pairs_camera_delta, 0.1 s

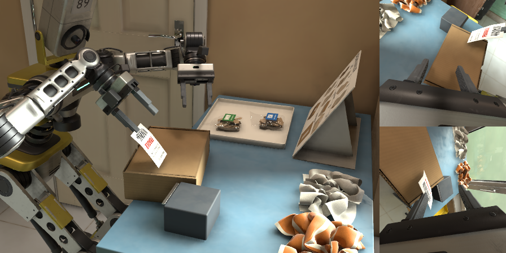R -120 -18 1212, 71 70 9, 65 -59 -49, 70. L 22 -71 1395, 4 94 -34, -100 2 -7, 64. Base. Camera 717, 1 -91 -42

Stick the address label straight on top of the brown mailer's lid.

R: position x=+0 y=+0 z=+0 | L: position x=-28 y=+35 z=-23 rotation rx=+0.1 ry=-2.0 rz=-1.1 grip=-3 | base forward=+0 left=+0 turn_left=+0.0
